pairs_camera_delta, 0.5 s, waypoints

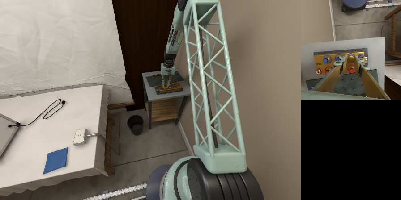R 157 -152 1129, 0 64 77, -100 -1 1, 28. Camera 859, 0 -64 -77

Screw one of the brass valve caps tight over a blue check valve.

position x=+0 y=+0 z=+0 rotation rx=+0.0 ry=+30.3 rz=+36.2 grip=-10
